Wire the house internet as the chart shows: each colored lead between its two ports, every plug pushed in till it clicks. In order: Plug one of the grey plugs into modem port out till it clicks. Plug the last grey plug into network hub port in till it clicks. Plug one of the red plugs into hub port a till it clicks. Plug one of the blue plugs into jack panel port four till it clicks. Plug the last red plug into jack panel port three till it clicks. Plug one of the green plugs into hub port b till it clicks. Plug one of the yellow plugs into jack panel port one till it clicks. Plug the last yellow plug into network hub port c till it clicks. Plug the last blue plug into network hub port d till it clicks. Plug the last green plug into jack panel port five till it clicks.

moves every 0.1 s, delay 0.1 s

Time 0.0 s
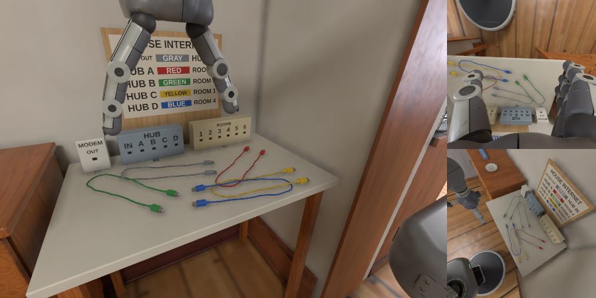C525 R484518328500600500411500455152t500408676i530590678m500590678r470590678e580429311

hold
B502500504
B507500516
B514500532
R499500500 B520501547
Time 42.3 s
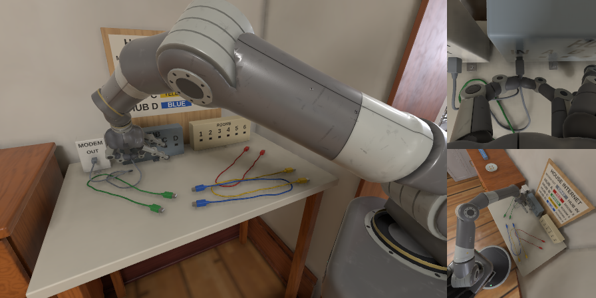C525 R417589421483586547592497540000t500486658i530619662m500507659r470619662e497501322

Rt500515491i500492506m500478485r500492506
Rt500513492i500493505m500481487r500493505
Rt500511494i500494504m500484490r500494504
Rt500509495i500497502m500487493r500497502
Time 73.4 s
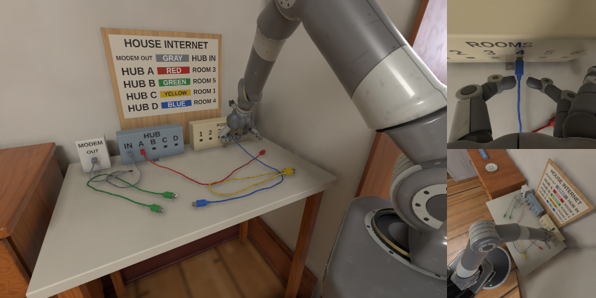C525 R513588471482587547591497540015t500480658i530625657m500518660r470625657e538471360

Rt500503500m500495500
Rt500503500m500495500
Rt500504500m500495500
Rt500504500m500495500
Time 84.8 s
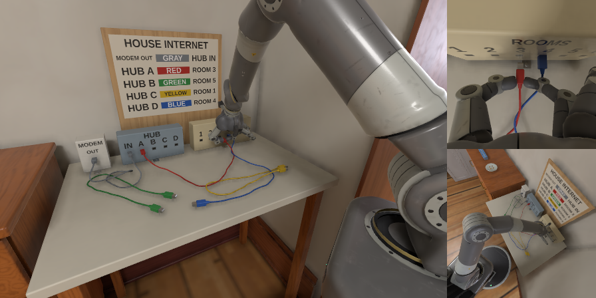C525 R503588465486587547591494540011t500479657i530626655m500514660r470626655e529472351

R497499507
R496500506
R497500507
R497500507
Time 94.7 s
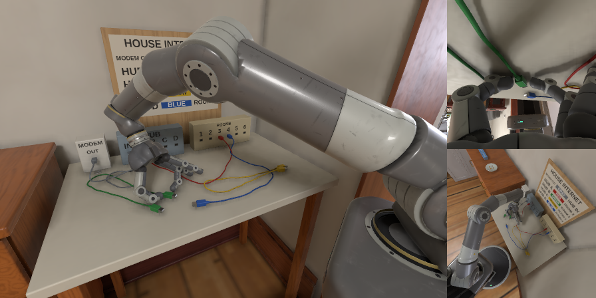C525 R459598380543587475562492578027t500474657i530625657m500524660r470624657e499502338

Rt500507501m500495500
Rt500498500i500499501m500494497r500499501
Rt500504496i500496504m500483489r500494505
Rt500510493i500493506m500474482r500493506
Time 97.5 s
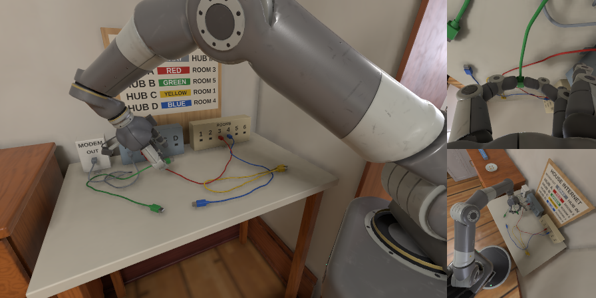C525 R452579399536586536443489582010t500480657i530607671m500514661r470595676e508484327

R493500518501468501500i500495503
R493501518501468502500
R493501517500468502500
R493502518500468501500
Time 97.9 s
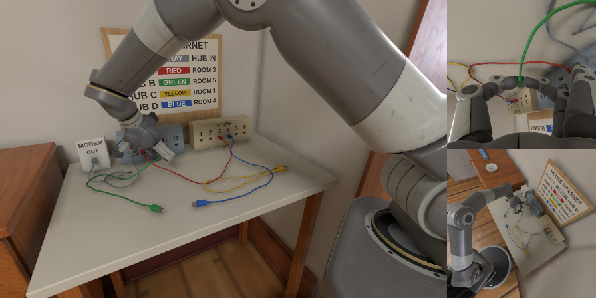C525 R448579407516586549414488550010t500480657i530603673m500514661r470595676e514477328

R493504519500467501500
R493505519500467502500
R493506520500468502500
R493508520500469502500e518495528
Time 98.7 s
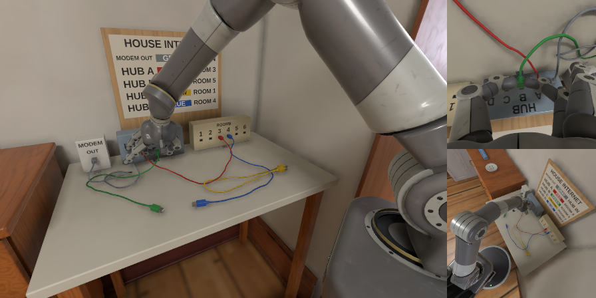C525 R440584423469586541409486460010t500480657i530602674m500514661r470594676e529470348

R497508510499492501500
R498504505
Rt500505498i500499500m500489494
Rt500503499i500498501m500493496r500499500
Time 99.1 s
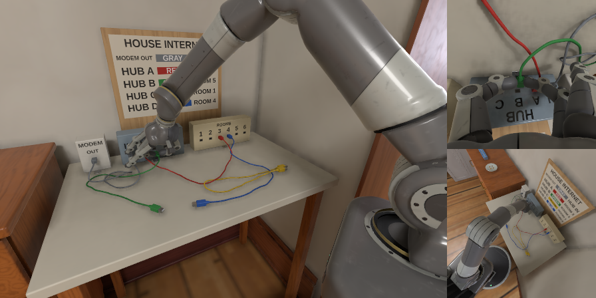C525 R438587427462586535416485447010t500480657i530602674m500514661r470594676e532473357

R501501500500500500500i500498501
Ri500513491r500514493
Ri500517489r500517491
Ri500516489r500517490
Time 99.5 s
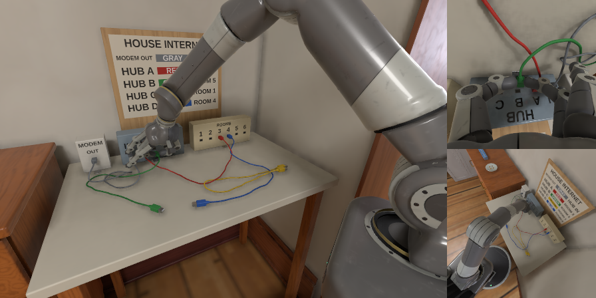C525 R438588427462586535416485447011t500480658i530603673m500514661r470597675e533473358

Ri500515488r500516489
Rr500515488
Ri500507494r500512490
hold
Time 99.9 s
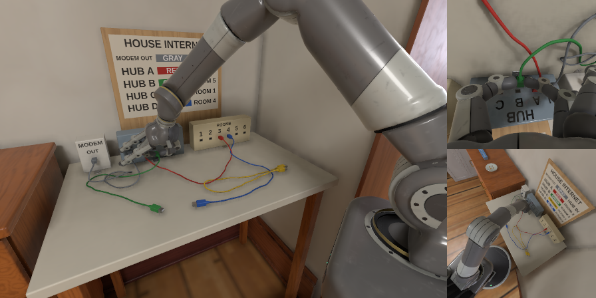C525 R438588427462586535416485447011t500480658i530624657m500514661r470621660e533473358

hold
hold
hold
R498500504502503497500
R496500508504505494500
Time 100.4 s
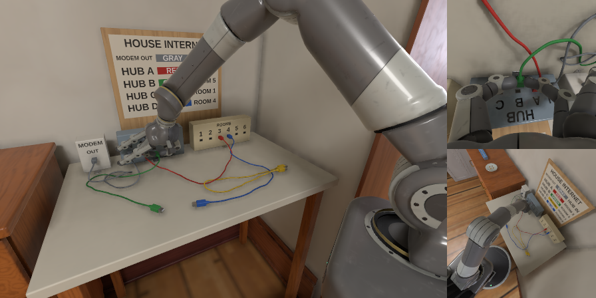C525 R438588427463586536416485448011t500480658i530626655m500514661r470626656e531474356

R493500509504506493500
R495499510503507494500
R496499508502504496500
R497500506
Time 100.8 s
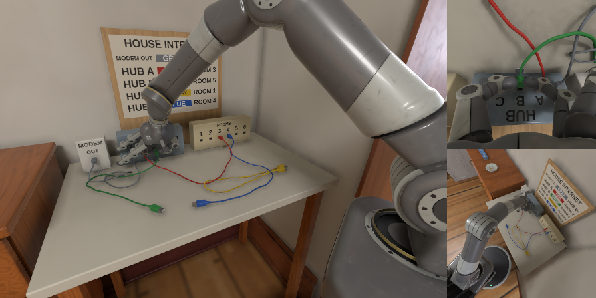C525 R436588431474587542411495455011t500480658i530626655m500514661r470626656e524477353

R497499507501500500500
R497500507
R497500506
R497500507
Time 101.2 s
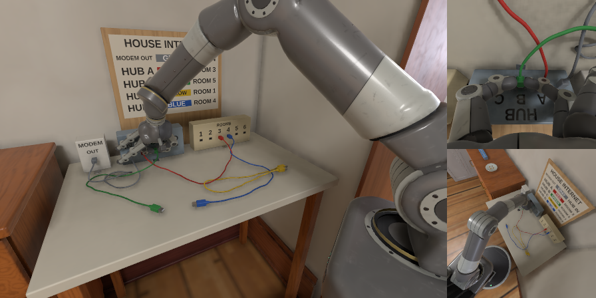C525 R435588434475586544411497455011t500480657i530626655m500514661r470626655e522480354

hold
R498500506r500500501
Rr500498502
Rr500499501
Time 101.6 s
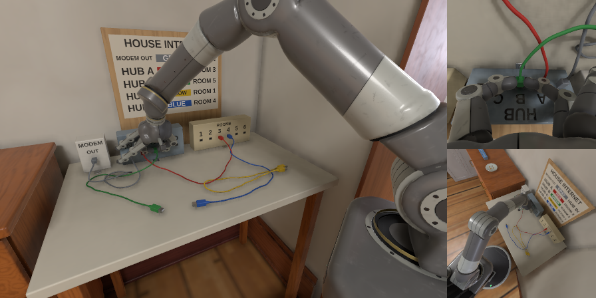C525 R434587434474586544411497454011t500480657i530626655m500514660r470626655e523480355

hold
Rr500506494
Rt500503499m500495497r500501499
R499501504t500501500m500498499r500501499
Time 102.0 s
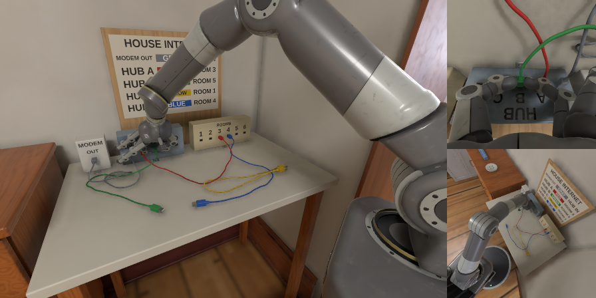C525 R434587434474586544411497454011t500480657i530626655m500514660r470627655e523480355

R500501503t500499500m500501500r500498502
Rt500498500m500502500r500501500
R500502502t500496500m500503500r500498502
R501502498500499500500t500495500m500505500r500498502
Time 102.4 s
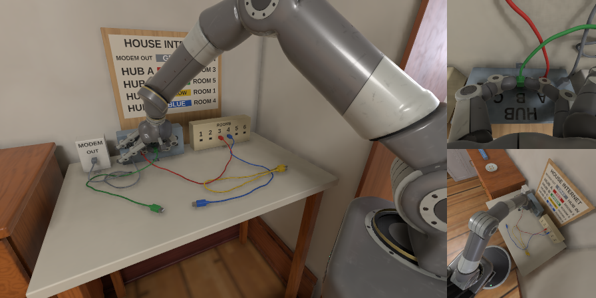C525 R434587435474586544411497454014t500478658i530626655m500515660r470628654e523480355

R503502493500497500500m500505501
R504502490499496500500t500499500m500504501r500498502
R504502490499496500500t500501500m500504500
R503502495500497500500t500502500i500499501m500502500
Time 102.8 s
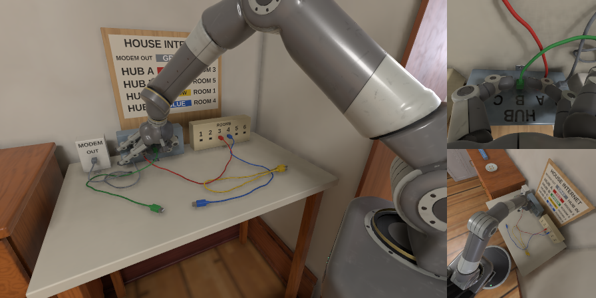C525 R435588432472586542413497450022t500474657i530626655m500520660r470626656e524478355

R501500498
hold
R500500500i500499501
hold
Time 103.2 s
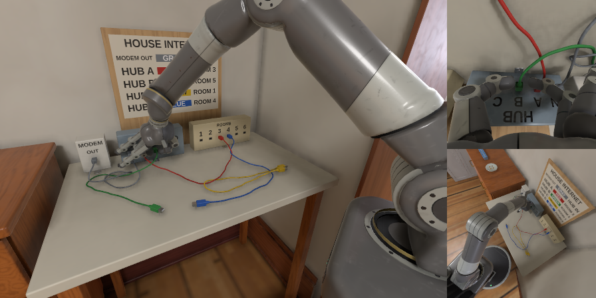C525 R436588431471586542415497448023t500476657i530625656m500522660r470625656e525477354

hold
Rt500505501m500495500
hold
Rm500495500
Rt500504500m500495500
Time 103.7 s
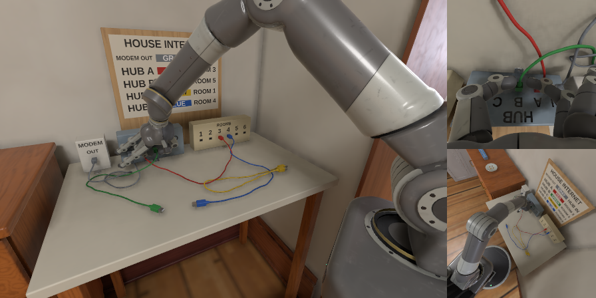C525 R436588431471586542415497448014t500480658i530625657m500517660r470625656e525477354

Rm500495500
Rt500504500m500495500
Rt500504500m500495500
Rt500504499m500495500
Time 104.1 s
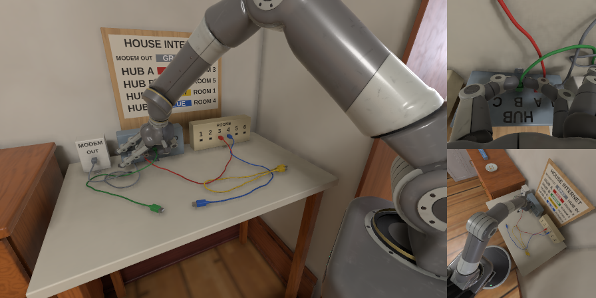C525 R436588431471586542415497448006t500483659i530625657m500512660r470625656e525477354

Rt500505499m500495500
Rt500500499m500499499
Rt500507496i500498502m500490494r500497502
Rt500513492i500495505m500481488r500494505
Rt500517489i500491507m500474482r500493506
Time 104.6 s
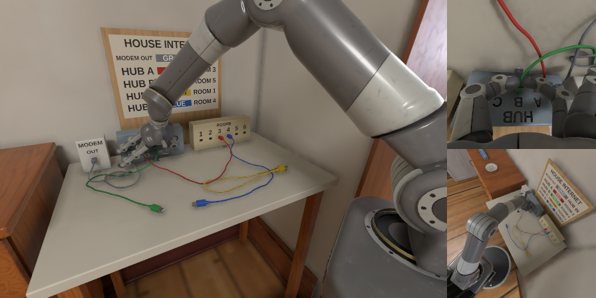C525 R436588431471586542415497448001t500485659i530624657m500510660r470624658e525477354

Rt500517489i500492507m500475482r500492506
Ri500492506m500475482r500492506
Rt500514491i500492506m500479486r500492506
Rt500511494i500492505m500483490r500492505
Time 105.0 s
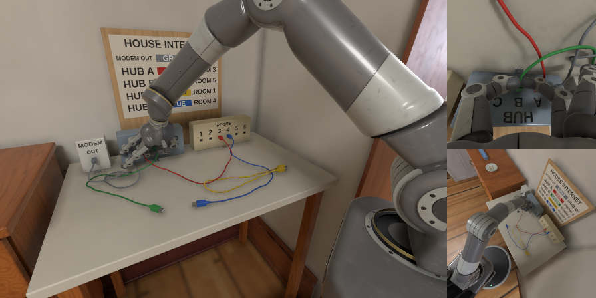C525 R436588431471586542415497448000t500487658i530615665m500508659r470615665e525477354

Rt500508495i500492505m500488493r500492505
R499500501t500506497m500491496r500492505
R498500504t500504498m500494498r500494503
R497500508t500504498i500501499r500501499
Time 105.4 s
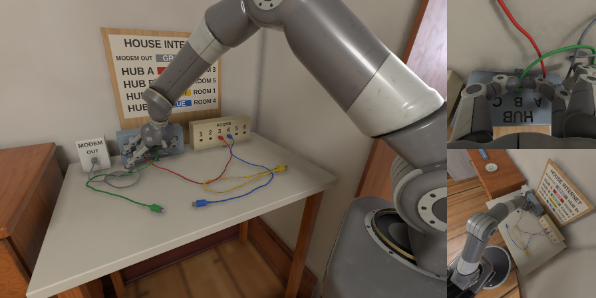C525 R436588431471586541415497448000t500486658i530605672m500508660r470604672e525477355

R497500511i500504497m500493496r500505497
R498500514t500505497i500505496m500492496r500506496
R498500516i500505497m500491496r500505497
R498500516t500506497i500504498m500490496r500504498
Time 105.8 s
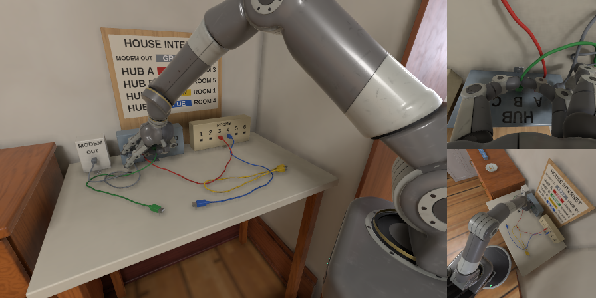C525 R435589432471586541415497448000t500486658i530608669m500509660r470608670e525478356

R498498519m500489496r500503498
R498498520t500507497i500501499m500489495
R498498520501500500500m500488495
Rt500507497m500487495
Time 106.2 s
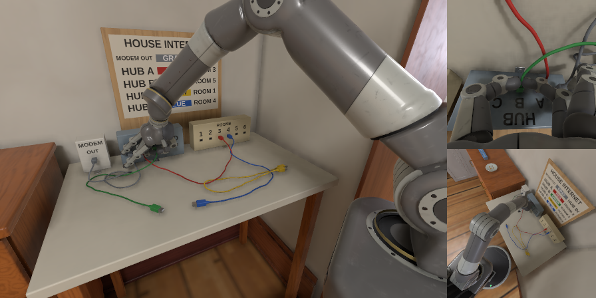C525 R435589433471587541415496448000t500487657i530612667m500510659r470612667e525479357

Rt500507497i500499500m500486494r500499501
hold
R498497515t500506497i500501500m500488495r500500501
R497496507501501500500t500497500i500506496m500499499r500506496
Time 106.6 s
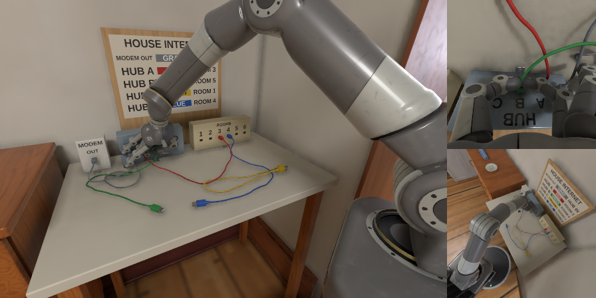C525 R435589433472587541415497448000t500487656i530611667m500510658r470611667e525479357

R498496502t500488502i500511492m500511501r500511491
R499496498500501500500t500485503i500511491m500515502r500511491
R502493496t500485504m500516502r500510491
R504490492t500490501m500509501
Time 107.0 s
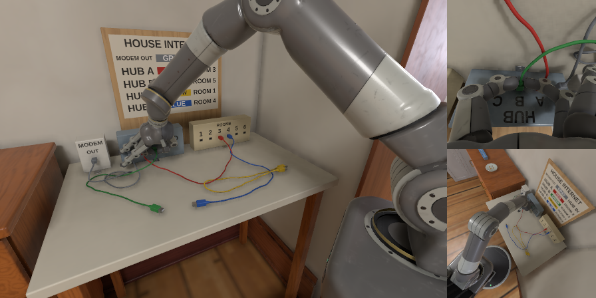C525 R435588433472586543414497450021t500477658i530622659m500521660r470620661e525477355

R507486489499501500500t500497499m500503500
R511484488499504500500r500503497
R523485489500508500500m500499500
R537486491500513500500t500501500
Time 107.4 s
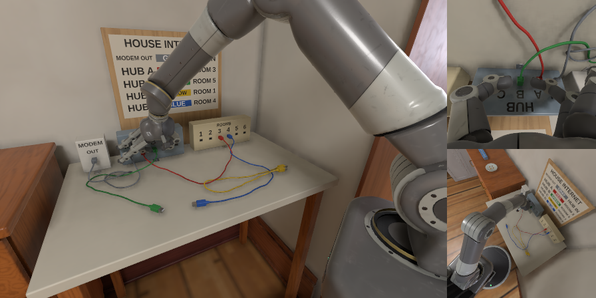C525 R438582429473586543412496452032t500471658i530624657m500527660r470621660e527473351

R549489494500517500500
R555493497500519500500r500503497
R556497499499519500500
R556499500499519500500
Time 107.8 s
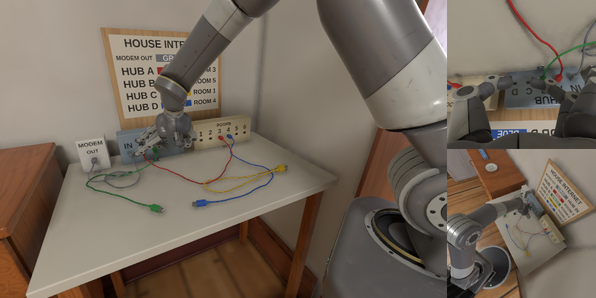C525 R461578426484586548403495477031t500472658i530624657m500526660r470620661e536462339

R557500501500520499500r500503497
R557500501500520499500
R556501502500519500500r500503497
R557502503500519500500r500506494
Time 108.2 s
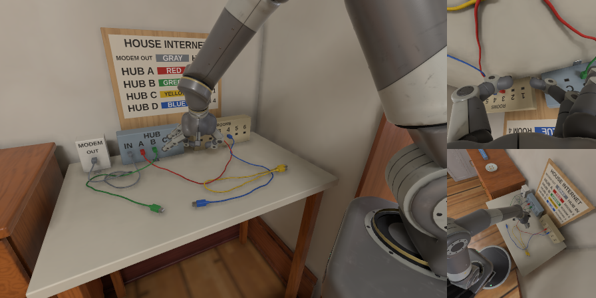C525 R487577426498586551400494506031t500472658i530624657m500526660r470618663e543457334

R556501502500519499500
R556501501500519499500
R556502502500520500500
R556502502500520500500
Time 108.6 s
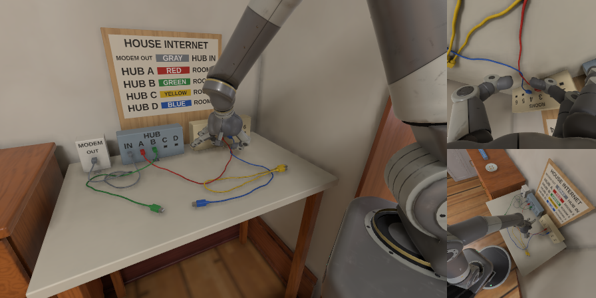C525 R512578427512586549406493535031t500472658i530624657m500526660r470619662e548455332

R556502502500519500500
R556502502500519500500
R556503502500519499500
R556505502501519499500
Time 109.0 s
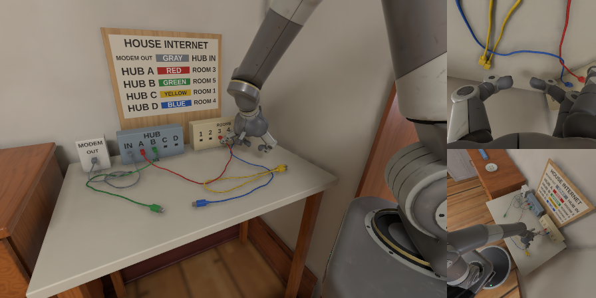C525 R538579428525586544421492561031t500472658i530624657m500526660r470619662e553453332

R553508501501519500500
R548511501500518500500
R538515502500514500500
R524517501500510499500
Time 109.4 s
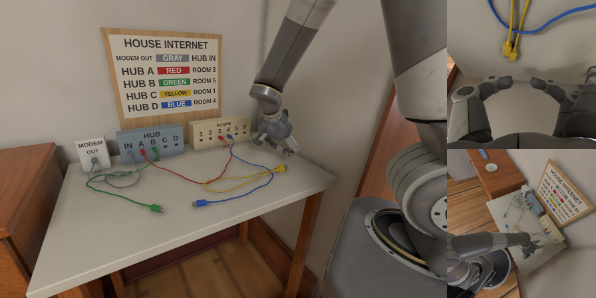C525 R558582429535586537438492578031t500472658i530624657m500526660r470619662e553454335

R512514500500506499500
R503507500
hold
hold
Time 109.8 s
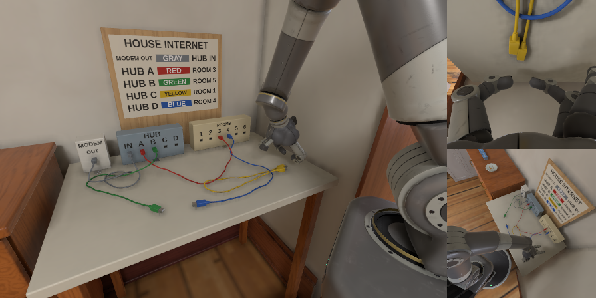C525 R565588429539586533447492584031t500472658i530624657m500526660r470619662e548456340

hold
hold
R498506499500503500500
R496512498500506501500
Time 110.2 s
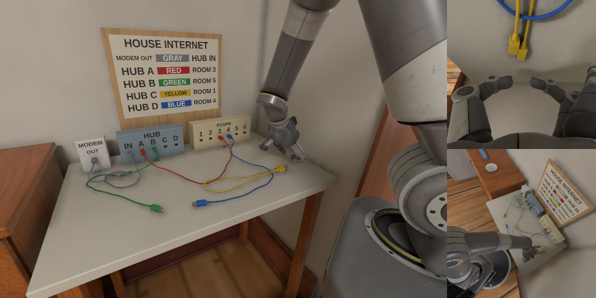C525 R565588429539586533447492584031t500472658i530624657m500526660r470619662e548456339

R496517499500505501500
R498517500501503500500
R499516499501502500500r500503497
R499513499
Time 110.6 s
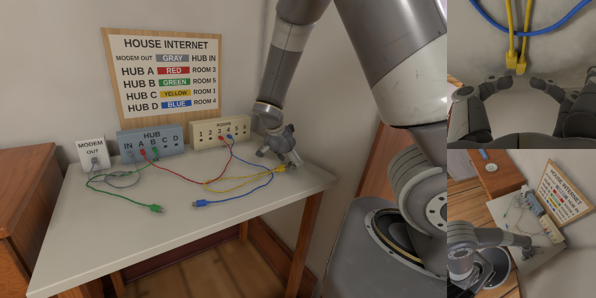C525 R564596428541586531453491588031t500472658i530624657m500526660r470619662e542460343

R501509500r500506495
R501505500
Rr500508493
R499503501t500499502r500503497
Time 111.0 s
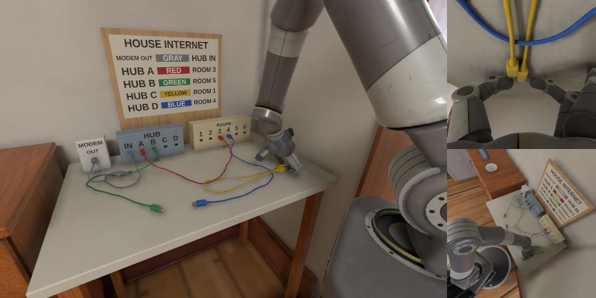C525 R564598428541586530453491588029t500473656i530624657m500526660r470624658e540462345

hold
Rt500498503
Rt500502502m500496500
Rt500510502m500489500
Rt500503500i500498502m500493497r500498502
